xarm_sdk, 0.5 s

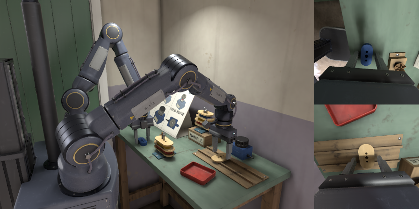R 613 -82 41, 0 0 -100, -19 98 0, 64. L 351 213 18, 0 0 -100, 100 5 0, 50. Base. Camera 68 -819 528, 32 90 -29, 94 -34 -2
right.set_servo_cartesian([612.7, -82.1, 41.4, -180.0, 0.2, -169.1])
right.set_gripper_position(498)
left.set_servo_cartesian([351.3, 213.1, 18.4, 180.0, 0.0, 92.7])
left.set_gripper_position(390)
base.move(0.0, 0.0, 0.0)

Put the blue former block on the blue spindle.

right.set_servo_cartesian([612.6, -82.1, 41.5, -180.0, 0.2, -169.1])
left.set_servo_cartesian([351.1, 212.2, 16.0, 179.9, 0.0, 92.7])
left.set_gripper_position(81)
